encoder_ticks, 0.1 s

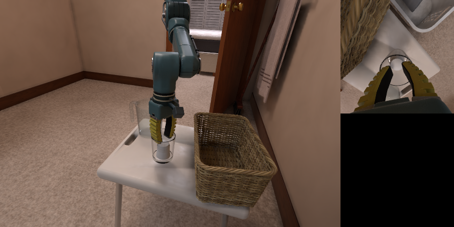R joints -22 -14 51 35 0 -72 -39, 349 73 533, 0 0 -100, 87 -50 0, 27. Torso joints 347. Base. Camera 805 215 871, -86 -23 -46, -28 96 4
1803,1894,2624,2447,2049,1227,1610,27,347,0,0,2048

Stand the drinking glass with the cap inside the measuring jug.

1807,1798,2728,2531,2050,1134,1606,30,347,0,0,2048
